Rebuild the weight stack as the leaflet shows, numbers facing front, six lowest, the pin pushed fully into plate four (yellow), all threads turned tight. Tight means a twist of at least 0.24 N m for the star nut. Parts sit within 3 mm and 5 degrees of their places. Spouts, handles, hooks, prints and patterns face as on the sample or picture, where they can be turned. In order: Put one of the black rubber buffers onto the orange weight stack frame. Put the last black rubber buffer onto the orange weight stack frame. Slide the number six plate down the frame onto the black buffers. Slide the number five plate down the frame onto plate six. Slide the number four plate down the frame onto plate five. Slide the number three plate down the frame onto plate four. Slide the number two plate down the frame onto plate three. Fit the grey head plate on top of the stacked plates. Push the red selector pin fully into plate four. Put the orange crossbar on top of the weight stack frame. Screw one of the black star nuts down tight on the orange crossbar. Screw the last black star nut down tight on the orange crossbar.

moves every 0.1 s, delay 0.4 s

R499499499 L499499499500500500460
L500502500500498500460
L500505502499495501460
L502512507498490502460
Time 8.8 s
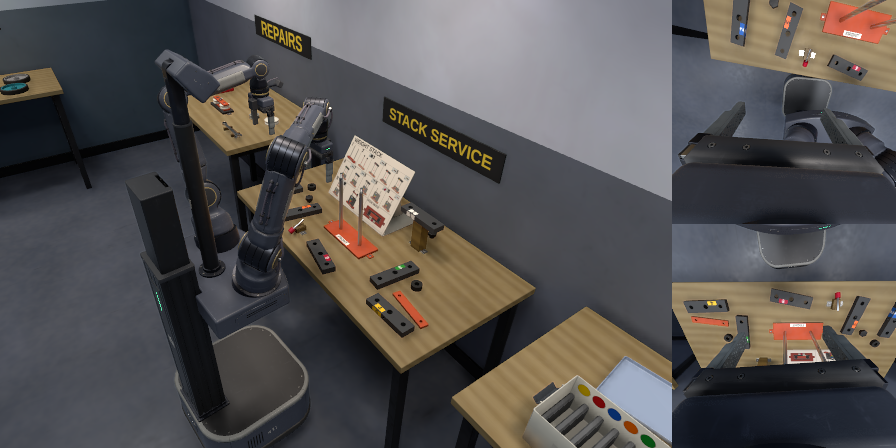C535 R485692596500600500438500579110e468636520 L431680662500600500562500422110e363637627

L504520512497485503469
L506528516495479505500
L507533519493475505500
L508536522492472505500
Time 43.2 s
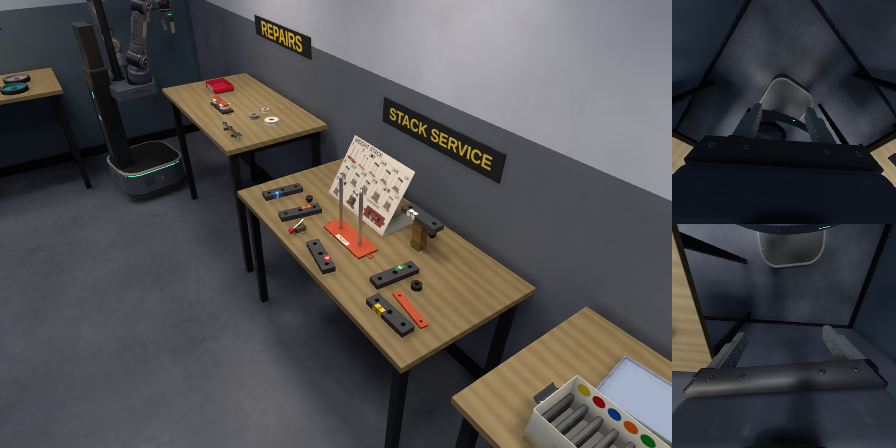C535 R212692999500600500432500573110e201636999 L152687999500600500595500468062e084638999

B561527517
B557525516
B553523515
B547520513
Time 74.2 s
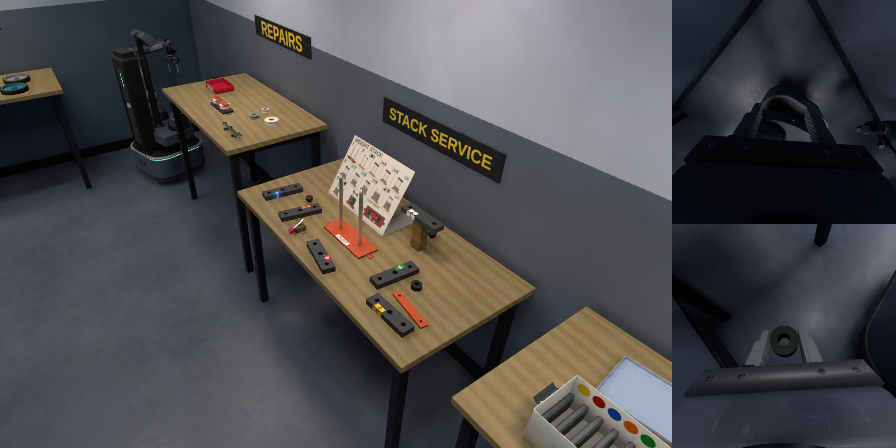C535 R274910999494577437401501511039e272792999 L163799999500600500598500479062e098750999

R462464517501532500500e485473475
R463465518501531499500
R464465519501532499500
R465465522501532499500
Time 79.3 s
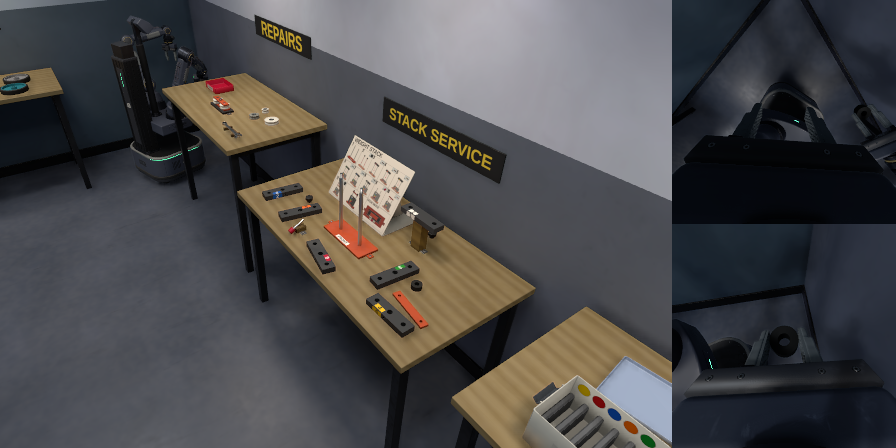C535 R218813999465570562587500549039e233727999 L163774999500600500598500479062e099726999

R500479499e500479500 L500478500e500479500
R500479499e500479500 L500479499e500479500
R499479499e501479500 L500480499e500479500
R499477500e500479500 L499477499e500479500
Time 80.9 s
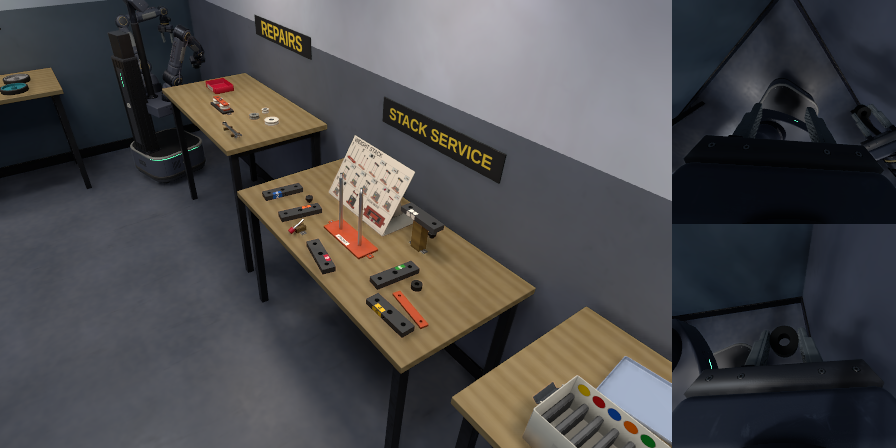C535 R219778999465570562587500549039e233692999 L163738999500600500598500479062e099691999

R500479500e500479500 L499479499e500479500
R500478499e500479500 L499478499e500479500
R499479499e500479500 L499479499e500479500
R499478499e500479500 L500478499e500479500
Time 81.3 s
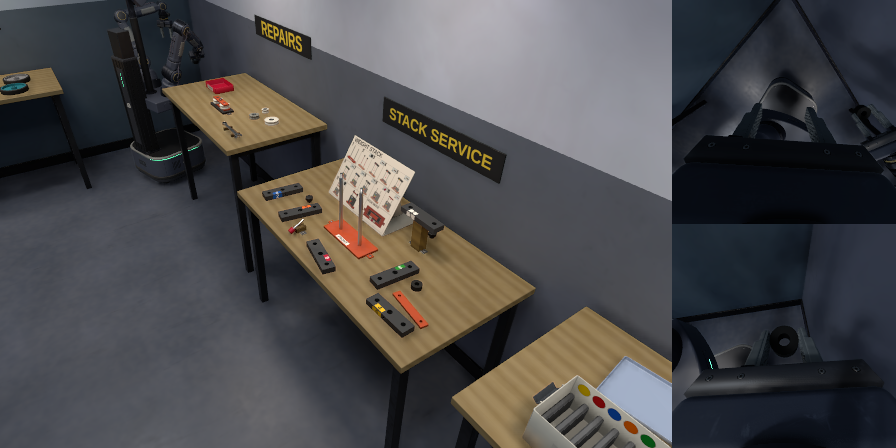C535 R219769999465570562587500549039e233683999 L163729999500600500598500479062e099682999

R499478499e500479500 L500478499e500479500
R500477499e500478500 L500478499e500478500
R500478499e500479500 L499479499e500479500
R500479499e500479500 L499479499e500479500
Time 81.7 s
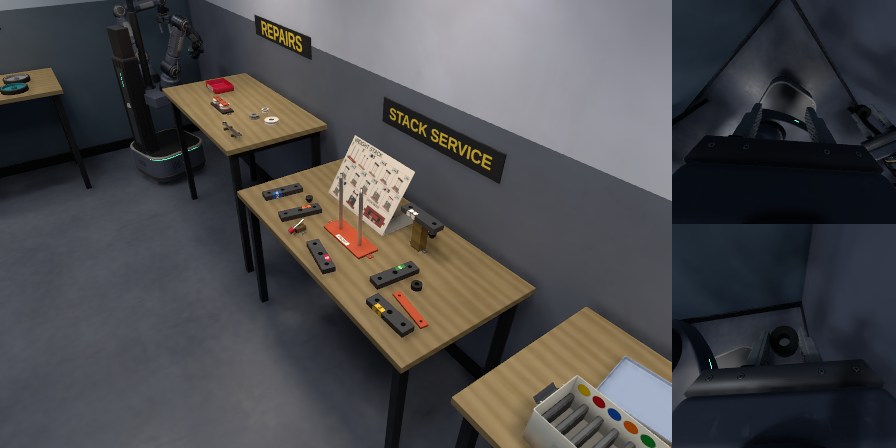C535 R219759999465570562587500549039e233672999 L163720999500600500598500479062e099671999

R499479499e500479500 L499479499e500479500
R499480499e501479501 L499479499e500479500
R499481500e502479502 L499481499e500479500
R500484499e503480503 L500484499e500479500
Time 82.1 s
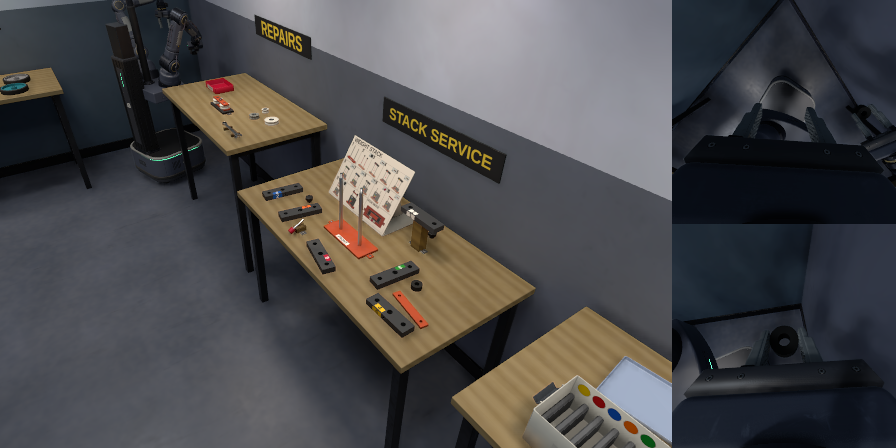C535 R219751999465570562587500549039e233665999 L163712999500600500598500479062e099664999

R500487499e502485502 L500487499e500484500
R499491499e501491500 L499491499e500490500
R499494499e500496500 L499494499e500496500
hold
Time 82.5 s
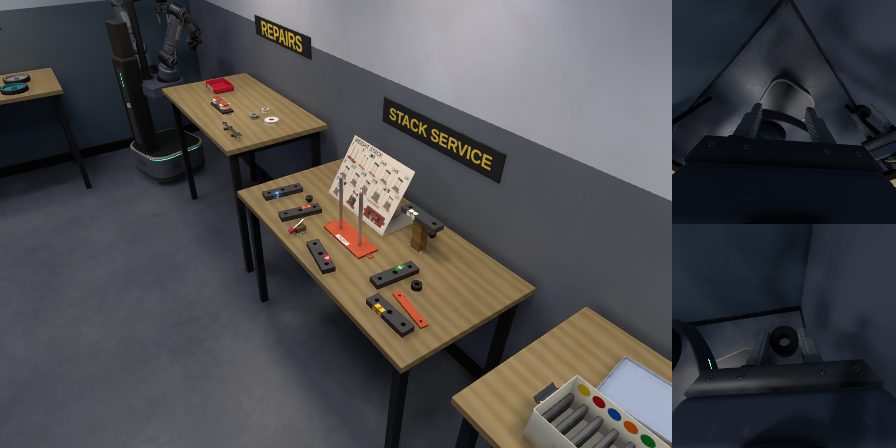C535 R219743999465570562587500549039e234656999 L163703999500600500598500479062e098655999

hold
hold
hold
R499494499e499495500 L499494499e500495500
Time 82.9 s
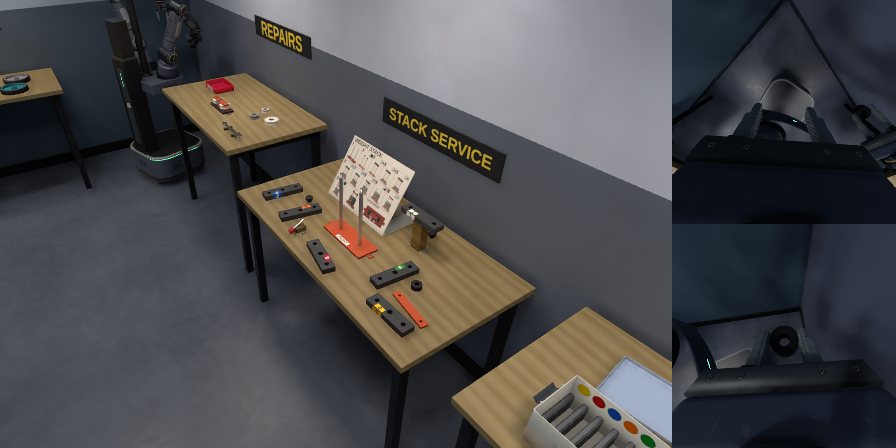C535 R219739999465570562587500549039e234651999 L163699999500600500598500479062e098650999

R499487499e499488500 L499488499e500488500
R499480499e500481500 L499481499e500481500
R500476499e499478499 L499476499e500478500
R500471499e497477497 L500470499e501478501
R499474499e498478497 L500473499e501479501
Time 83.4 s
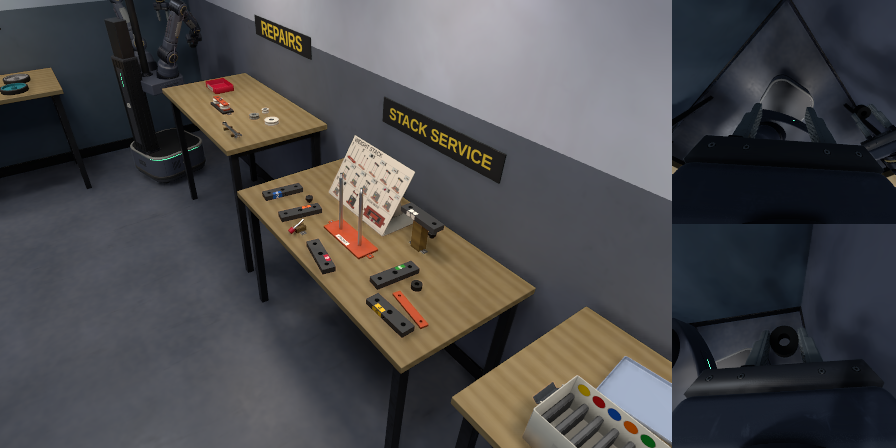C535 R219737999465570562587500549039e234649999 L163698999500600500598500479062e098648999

R499476499e499478499 L500477499e500479500
R500479499e500479501 L499479499e500478500
R500478499e500479500 L499478499e500479500
R500479499e501480500 L499479499e500479500
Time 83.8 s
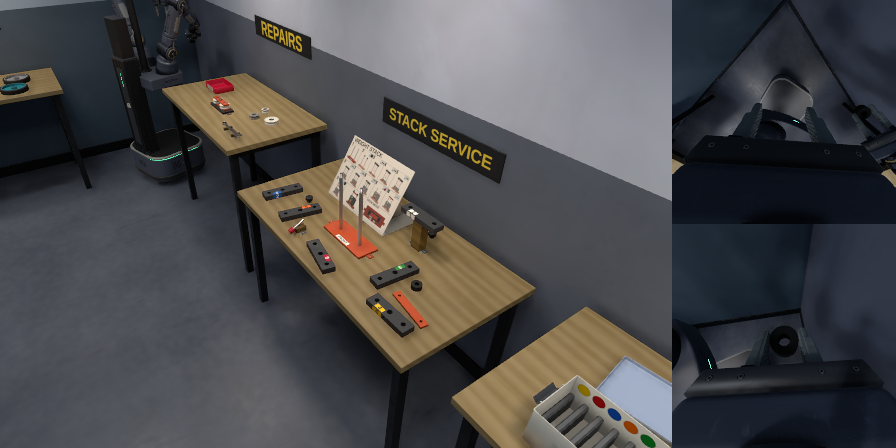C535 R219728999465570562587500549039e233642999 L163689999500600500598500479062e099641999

R499479499e501479500 L499480499e500479500
R499479499e500479501 L499479498e500478500
R499479499e500479501 L500478498e500479500
R499478499e500479500 L500478499e500479500
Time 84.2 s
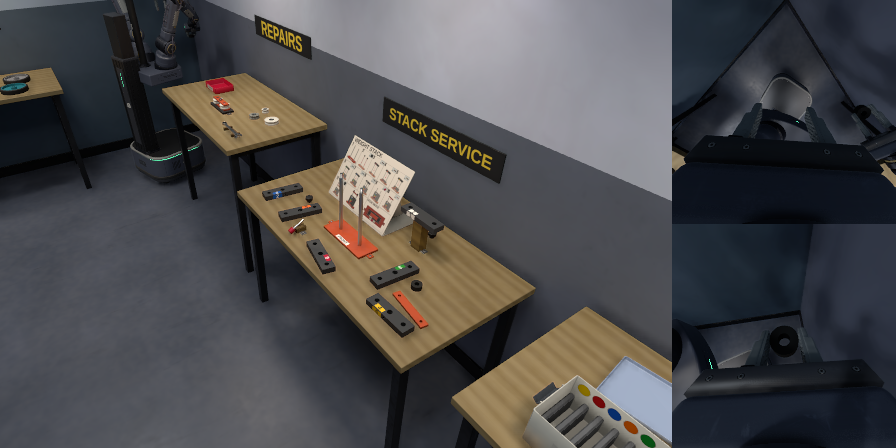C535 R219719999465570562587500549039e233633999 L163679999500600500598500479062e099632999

R500480499e501479501 L499480499e500479500
R500484499e503480503 L499485499e499479499
R499492499e503488503 L499492499e499487499
hold
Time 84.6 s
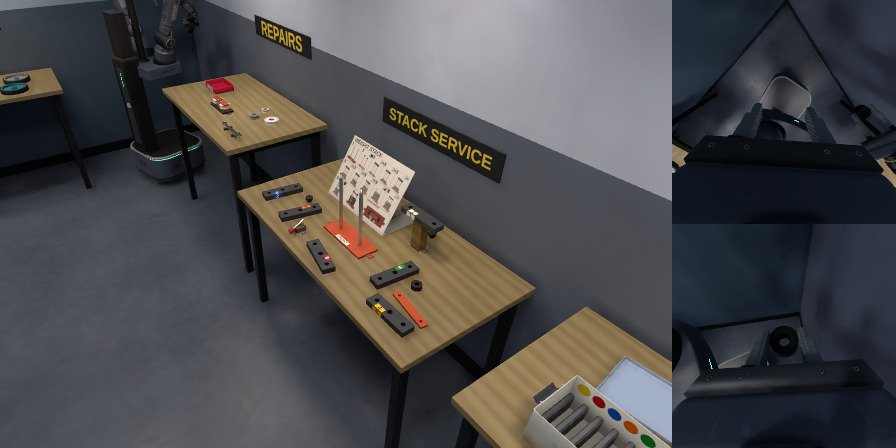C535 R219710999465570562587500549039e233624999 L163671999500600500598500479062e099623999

hold
hold
hold
hold
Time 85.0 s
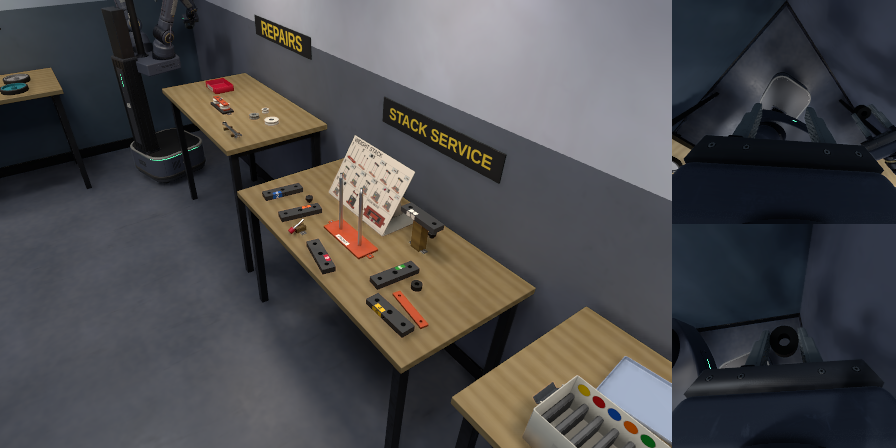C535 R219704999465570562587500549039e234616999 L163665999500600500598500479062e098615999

B497498499
B488494497
B477489494
B467484491
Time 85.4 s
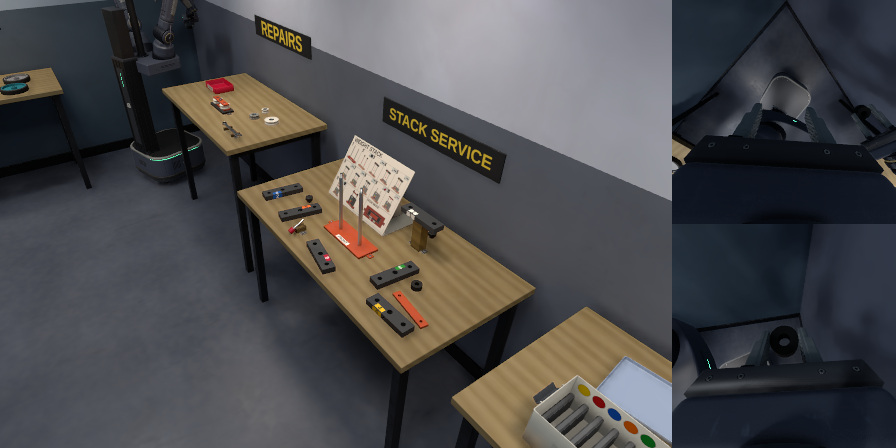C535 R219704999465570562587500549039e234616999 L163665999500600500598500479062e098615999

B457479489
B450476487
B445474486
B441471485
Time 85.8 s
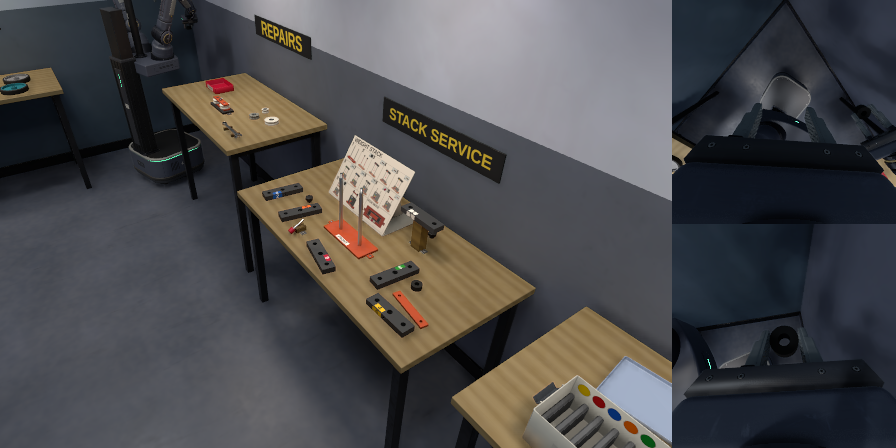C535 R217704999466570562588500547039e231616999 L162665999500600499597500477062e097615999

B440471484
L501500500 B439470484
B443473485
R500500501 B447474486
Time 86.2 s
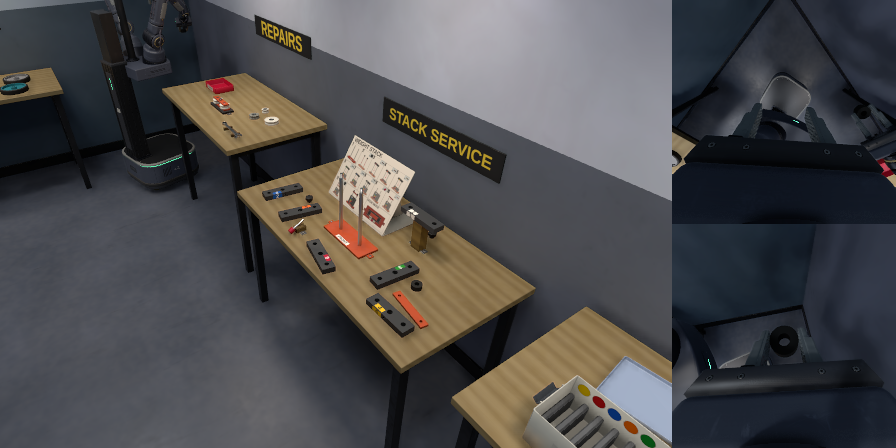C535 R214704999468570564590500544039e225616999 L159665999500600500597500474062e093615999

B454478488
B462481490
B472486492
B481491495
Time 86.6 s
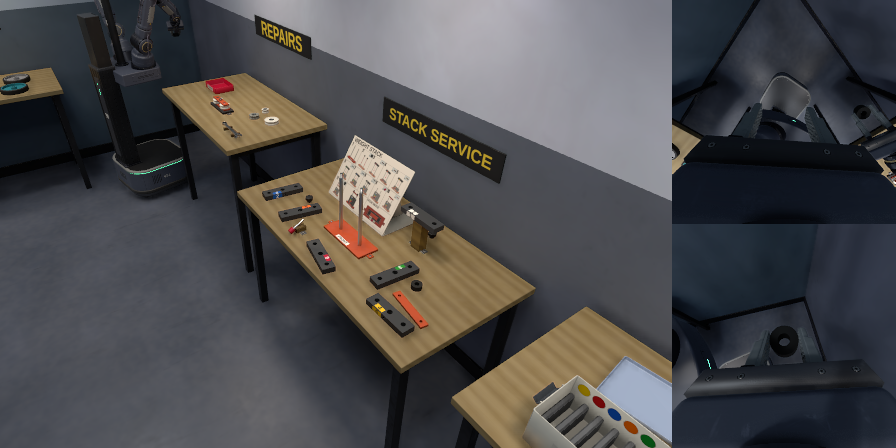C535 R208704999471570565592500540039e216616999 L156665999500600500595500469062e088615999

B491496498
B492497498
B484494495
B470489492
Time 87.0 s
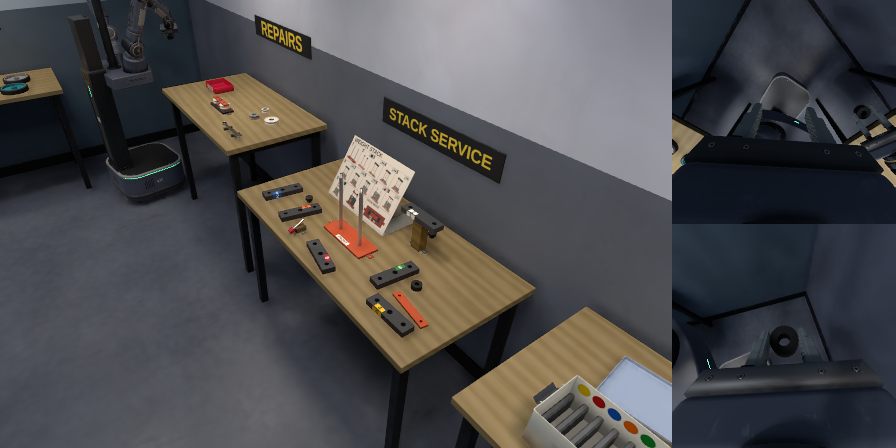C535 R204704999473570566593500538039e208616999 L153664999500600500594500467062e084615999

B458484488
B448481486
B443479484
B440478483
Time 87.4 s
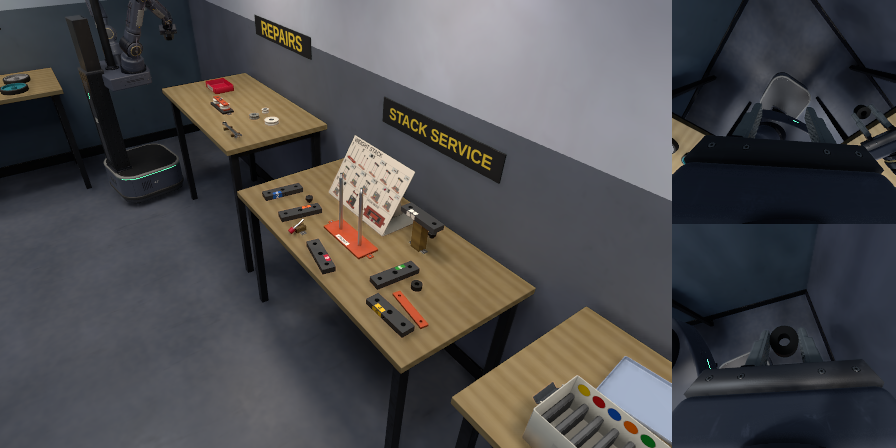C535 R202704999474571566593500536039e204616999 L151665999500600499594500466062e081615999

B440479483
B443480484
B449482486
B458484488
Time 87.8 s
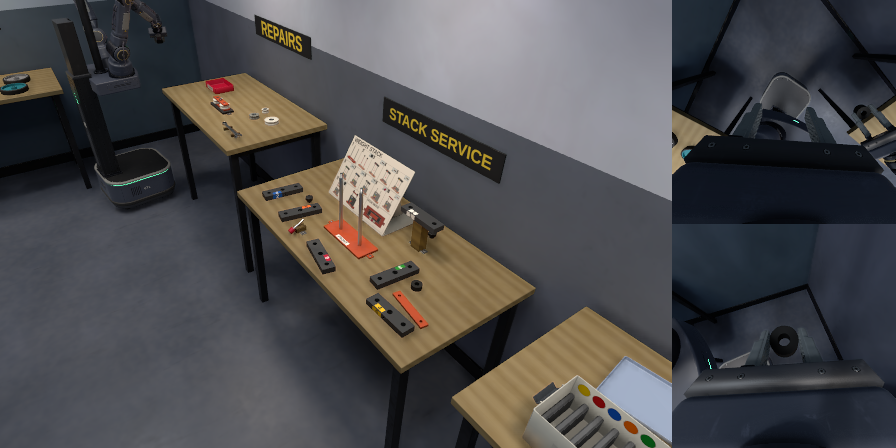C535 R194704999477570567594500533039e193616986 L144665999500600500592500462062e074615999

B468488491
B480492494
hold
R501500502499500500500 B499498500
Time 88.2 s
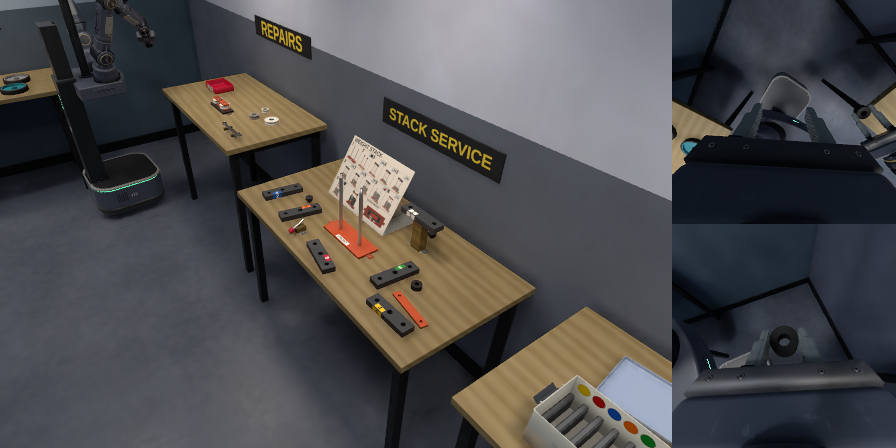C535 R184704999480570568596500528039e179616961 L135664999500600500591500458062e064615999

B501495500
B500491500
B500487500
B499484500
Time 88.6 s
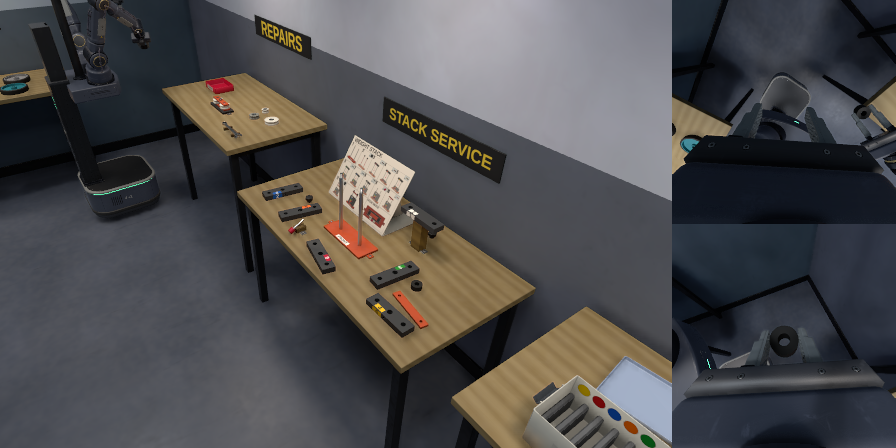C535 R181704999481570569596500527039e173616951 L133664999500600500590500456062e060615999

B499480500
B500477500
B500473500
B500470500
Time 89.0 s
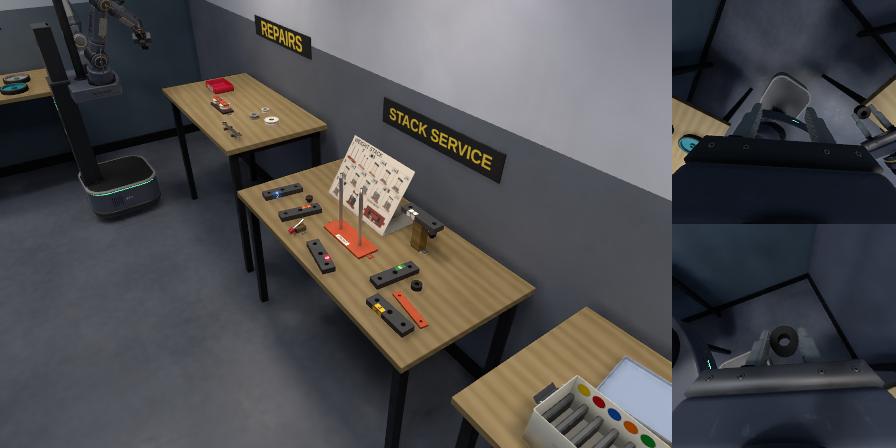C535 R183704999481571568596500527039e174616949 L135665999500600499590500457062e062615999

B500467500
B500464500
B499461500
B499458500
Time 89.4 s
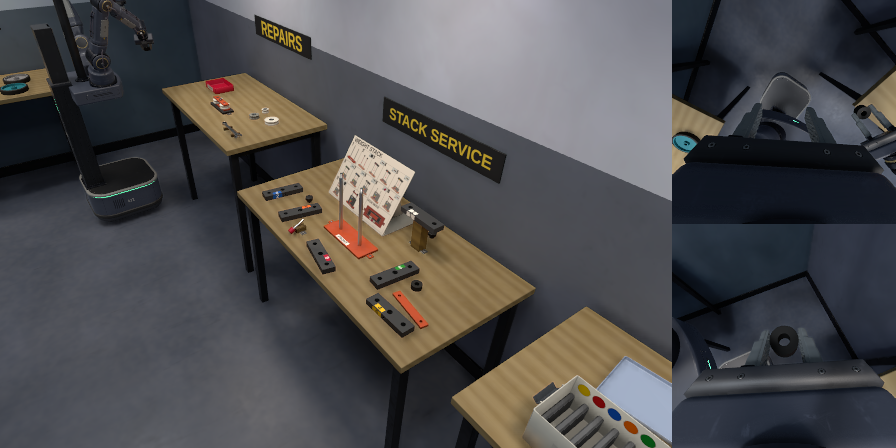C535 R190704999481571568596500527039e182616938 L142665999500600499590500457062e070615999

B500455500
B500453500
B500449501
B499447501
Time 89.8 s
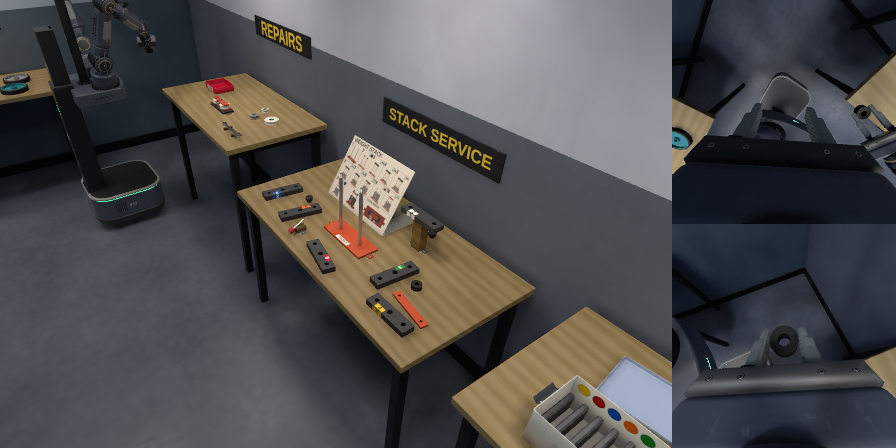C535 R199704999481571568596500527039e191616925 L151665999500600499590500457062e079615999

B499443500
B499442500
B500438500
R500500499 B500436500
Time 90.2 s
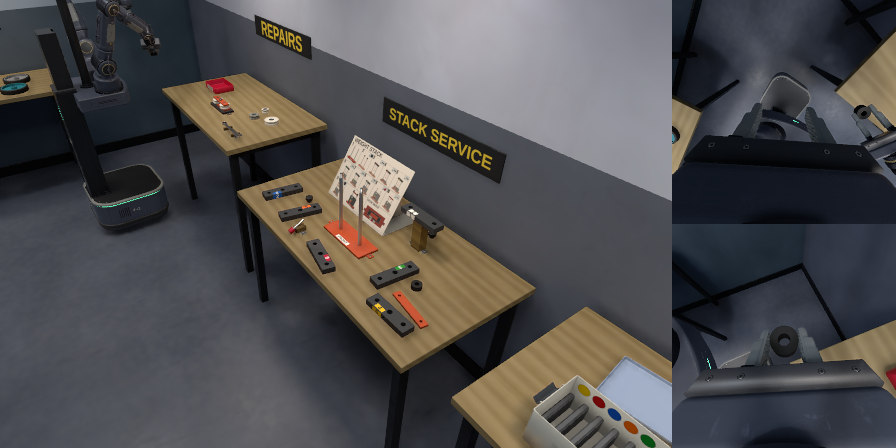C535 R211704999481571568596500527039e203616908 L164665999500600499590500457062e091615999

B499434500
B499433500
B499431500
B499428500
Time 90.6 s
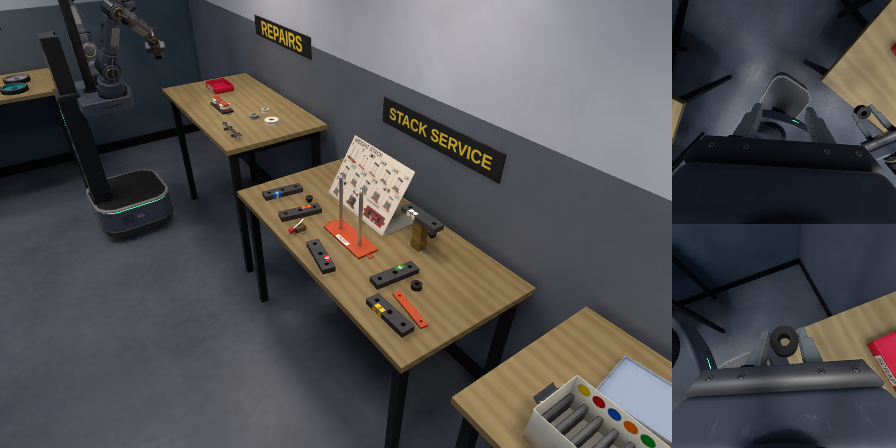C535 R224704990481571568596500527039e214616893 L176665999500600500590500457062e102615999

B499429500
B500425500
B500425500
B499425500
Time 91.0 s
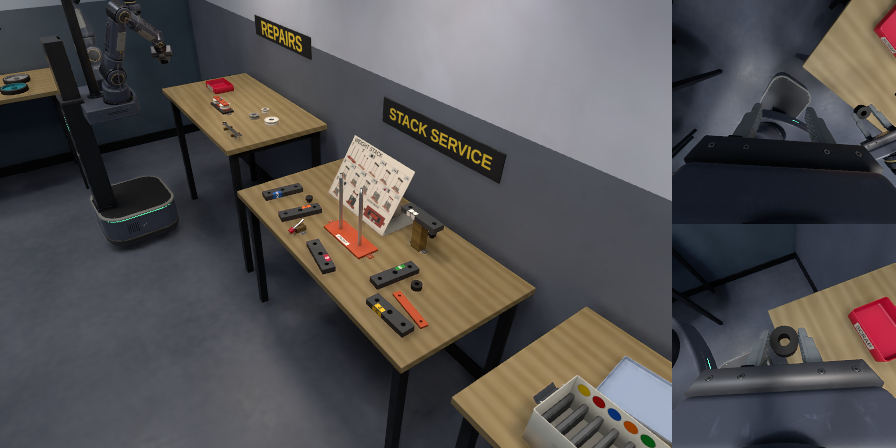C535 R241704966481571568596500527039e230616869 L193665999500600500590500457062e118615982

B499422500
B499421500
B499423500
B499421501
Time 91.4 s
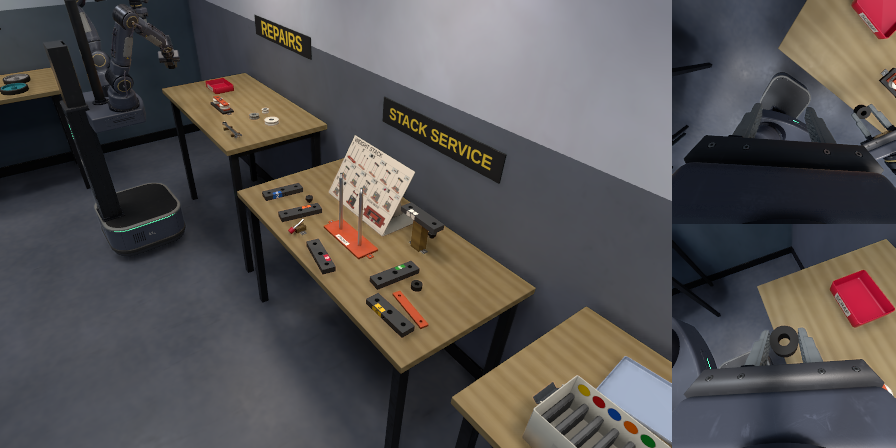C535 R259704941481571568596500527039e248616844 L211665981500600500590500457062e136615957

B500422501
B500421500
B499422500
B499421500
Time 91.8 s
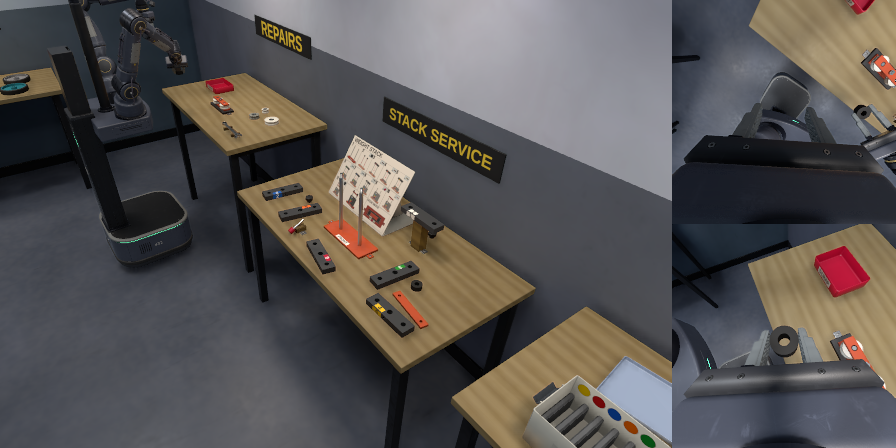C535 R278704914481571568596500527039e267616817 L230665954500600500590500457062e155615930

B499421500
B499422500
B499422500
B499423500
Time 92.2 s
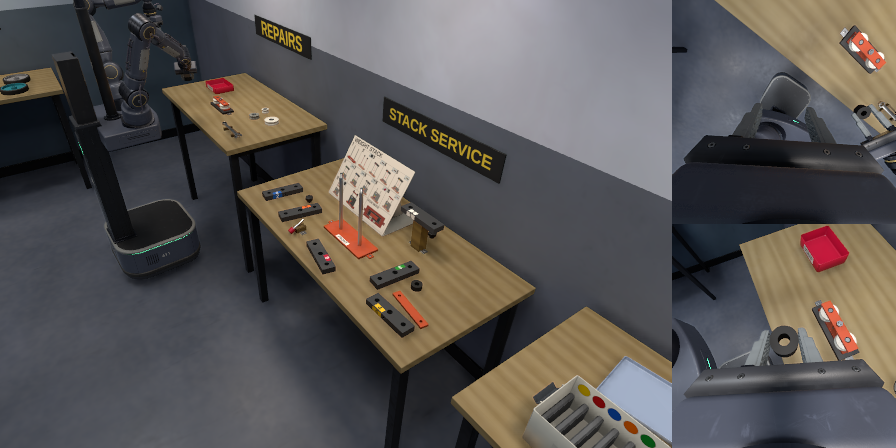C535 R297704887481571568596500527039e287616790 L249665927500600500590500457062e174615903

B499422500
B499425500
B499427500
B500428500
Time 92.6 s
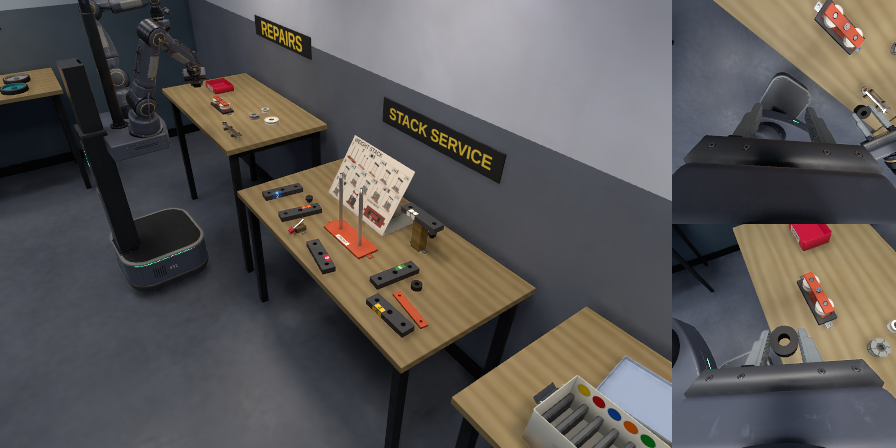C535 R316704860481571568596500527039e305616763 L268665900500600500590500457062e193615876

B500428500
B499431500
B499432500
B499435500
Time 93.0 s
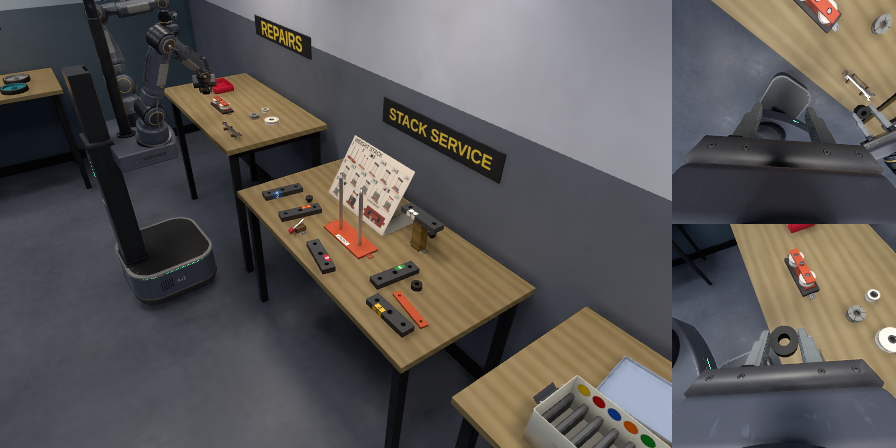C535 R334704834481571568596500527039e324616737 L286665874500600500590500457062e211615850

B500436501
B500438501
B500440500
B499444500
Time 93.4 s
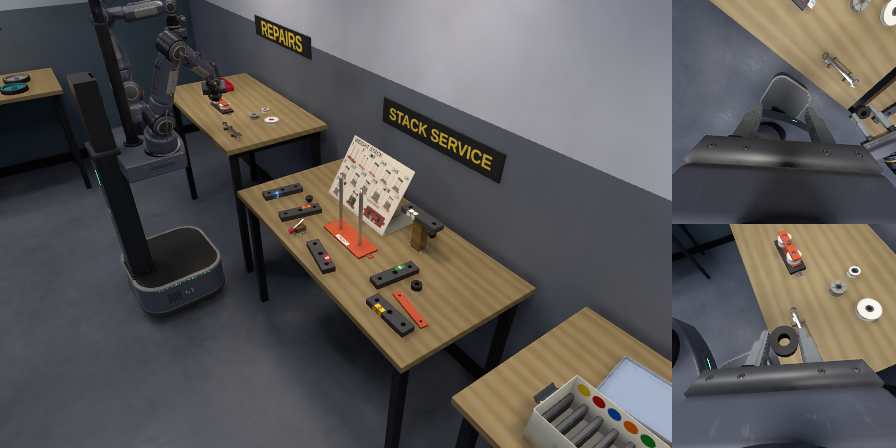C535 R351704810481571568596500527039e341616713 L303665850500600500590500457062e228615826

B499445500
B499449500
B499450500
B500454500
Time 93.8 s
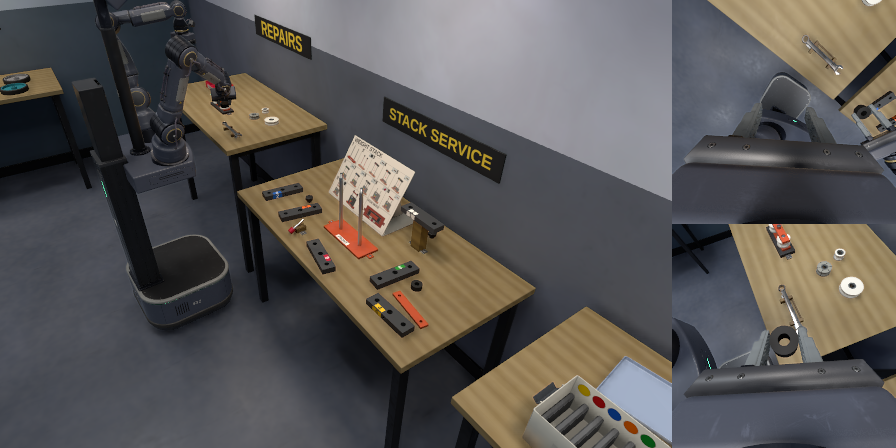C535 R366704789480571568596500527039e356616692 L318665829500600500590500457062e244615804

B500456500
B500461500
B499463500
B499466500
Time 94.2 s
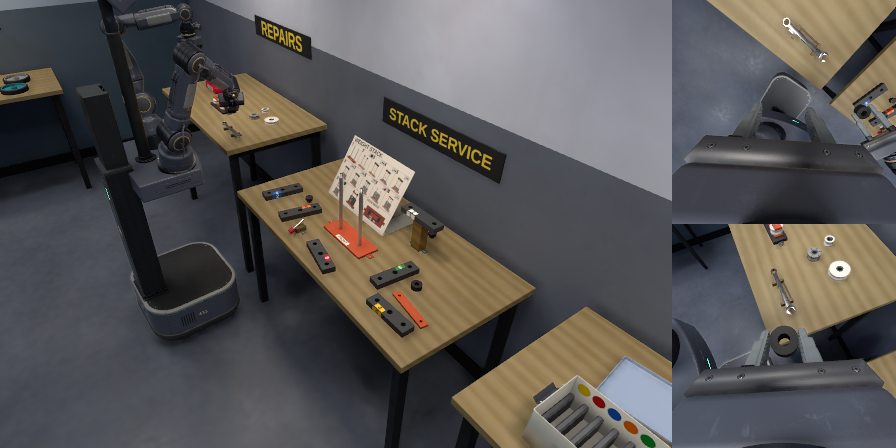C535 R380704770480571568596500527039e372616670 L332665810500600500590500457062e259615782

B500470500
B500473500
B500476500
B500480500
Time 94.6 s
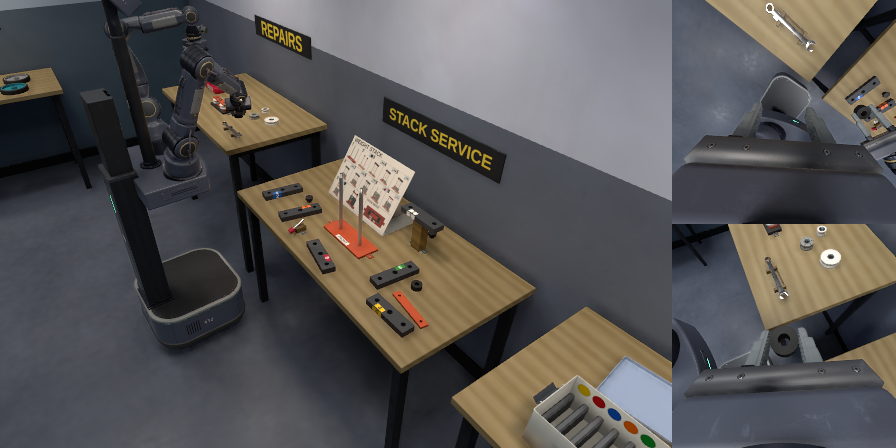C535 R388704758480571568596500527039e379616660 L340665798500600500590500457062e266615772

B500482500
B500486500
B500490500
B500494500
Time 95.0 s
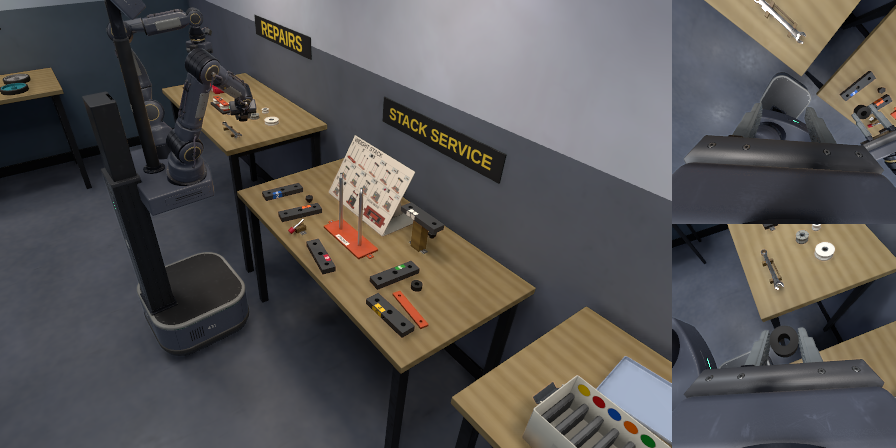C535 R395704749480571568596500527039e387616649 L347665788500600500590500457062e274615761

hold
B500497500
B501492500
B503485500
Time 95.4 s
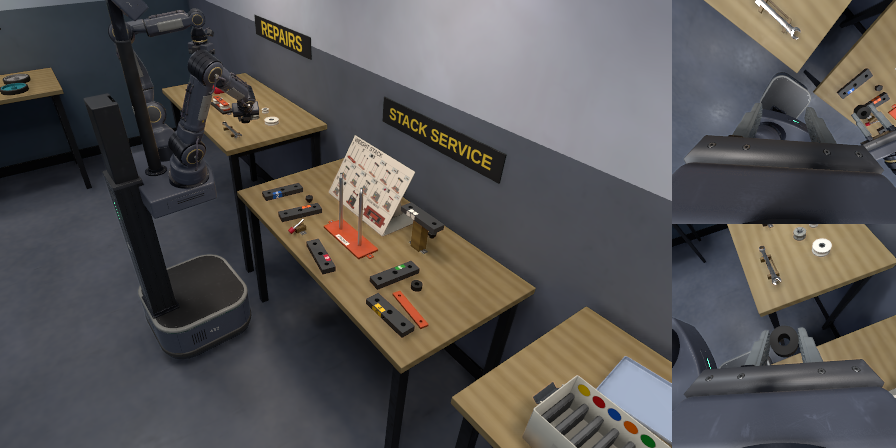C535 R398704745480571568596500527039e390616645 L350665785500600500590500457062e277615757

B505478500
B507471500
B508465501
B509459501
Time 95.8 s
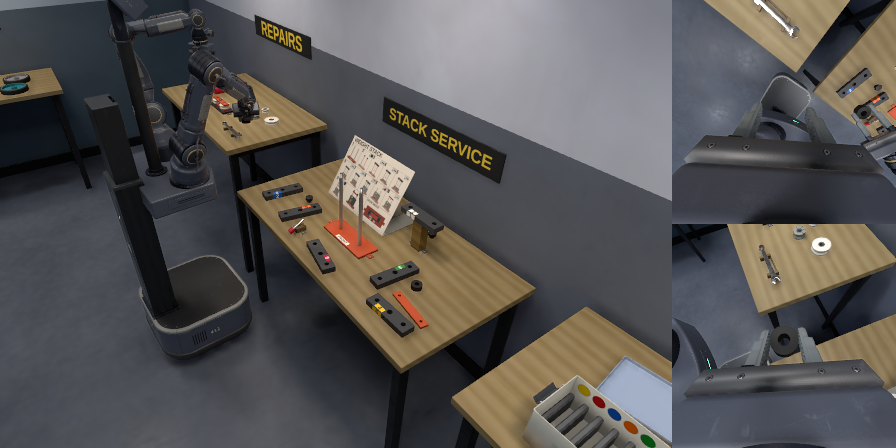C535 R399704743481571568596500527039e392616643 L351665783500600499590500457062e279615755

B511454500
B512449500
B513445500
B514438501
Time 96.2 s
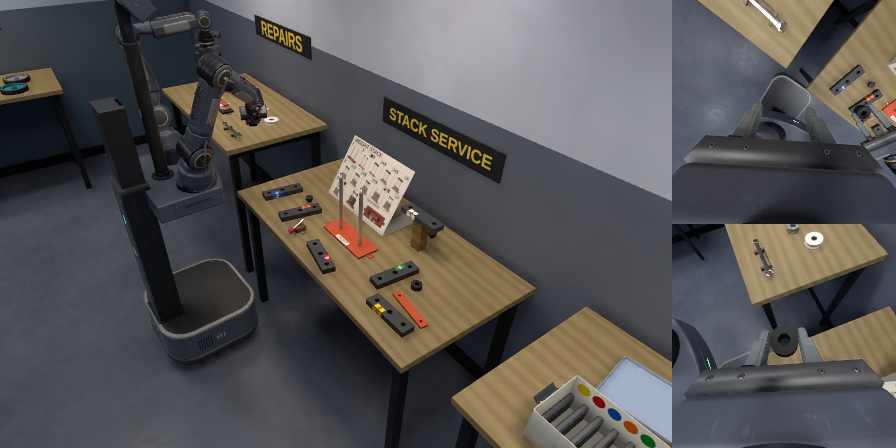C535 R409704735480571568596500528039e399616636 L361665775500600499590500457062e287615748

B515435501
B515432500
B516430500
B516428500
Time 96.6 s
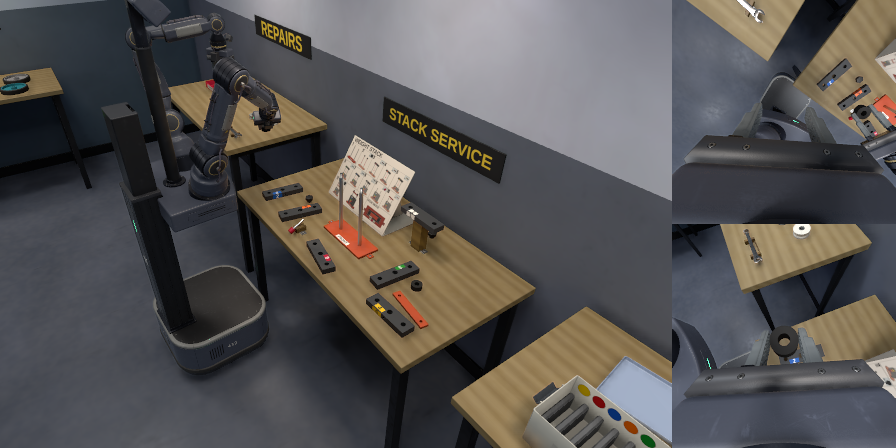C535 R425704721480571568596500528039e416616622 L377665760500600499590500457062e303615734

B517428501
B517426501
B517427501
B516426500
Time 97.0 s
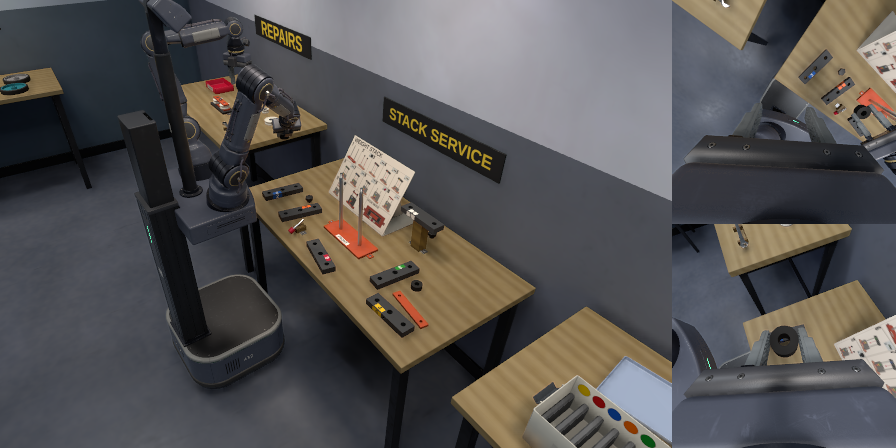C535 R451704698480571568596500528039e443616598 L403665738500600500590500457062e330615710

B516429500
B516432500
B515434501
B514436501
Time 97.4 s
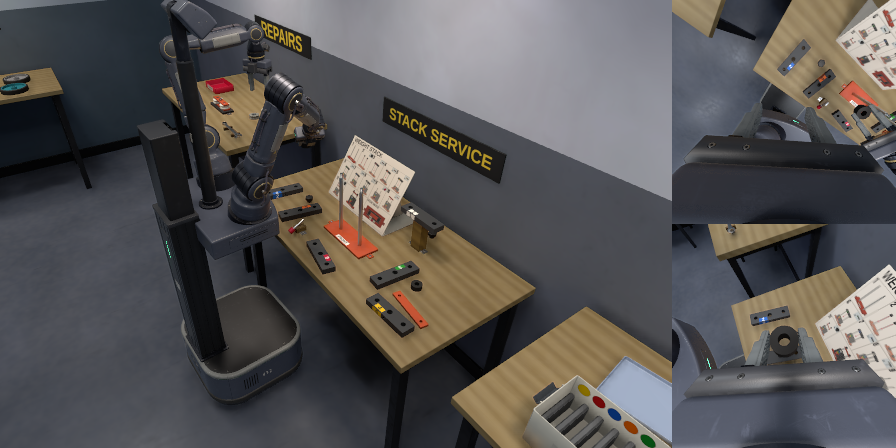C535 R472704680480571568596500528039e461616583 L424665720500600500590500457062e348615694

B514439500
B513445500
B511450500
B510456500
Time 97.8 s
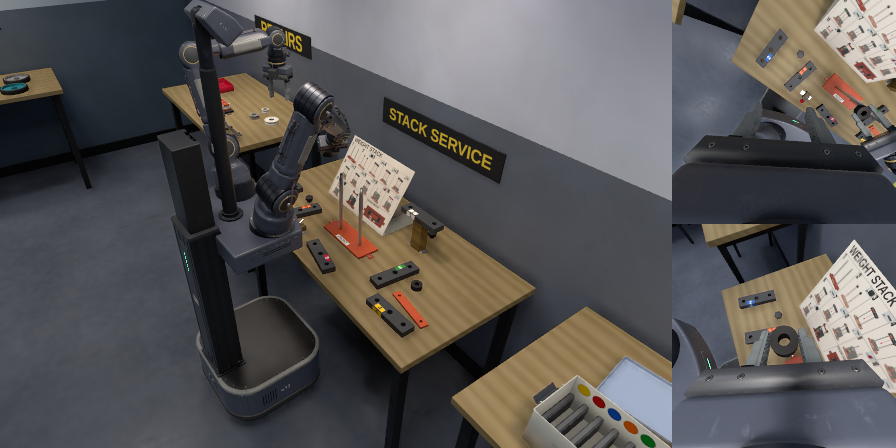C535 R496704659480571568596500528039e489616559 L448665698500600500591500458062e376615670

B509460500
B508467501
B506473501
B505480500
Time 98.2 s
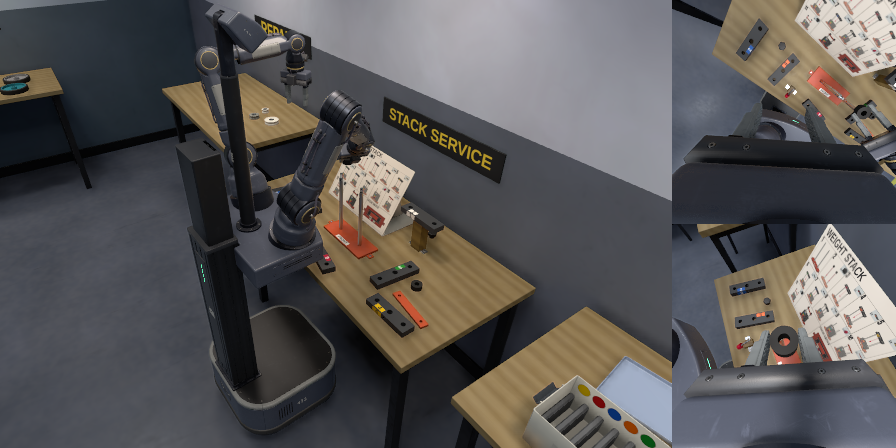C535 R512704646480571568596500528039e502616547 L463665685500600500591500458062e389615659

B503487500
B502494500
hold
hold
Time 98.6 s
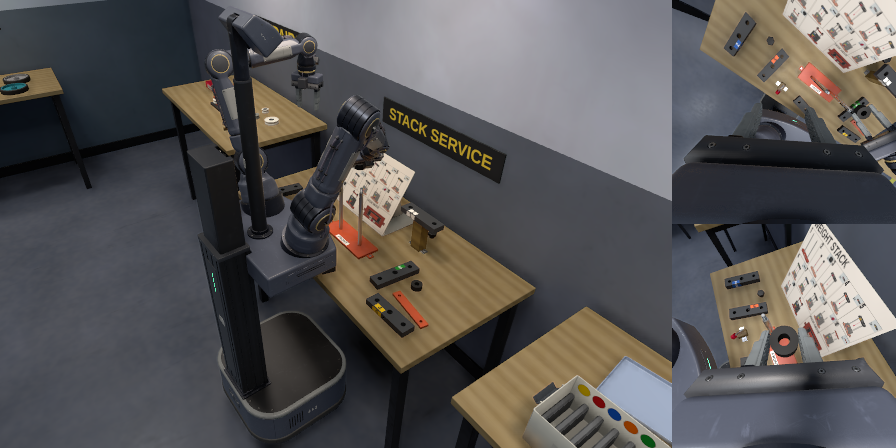C535 R523704636480571568596500528039e515616536 L474665676500600500591500458062e402615648

hold
hold
R499502496501498500500
R499505491502496500500
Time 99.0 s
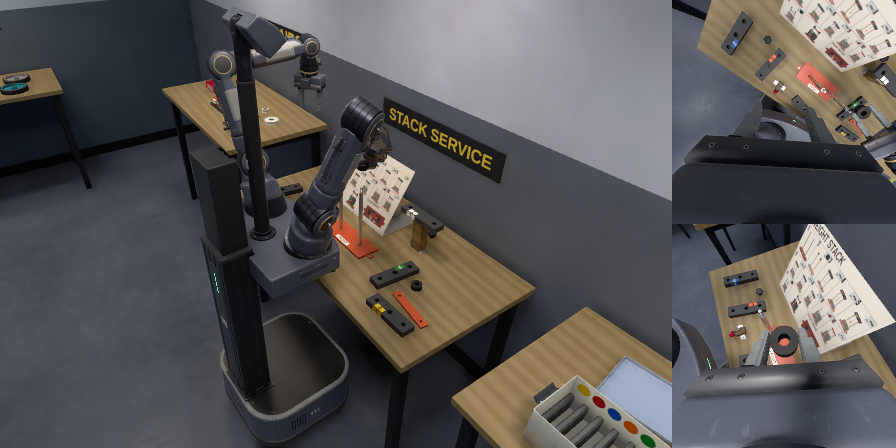C535 R524704635480571568596500528039e517616535 L475665675500600500591500458062e403615647

R499510484502493501500
R499514478503490501500
R499517477504489501500
R499518479503490502500
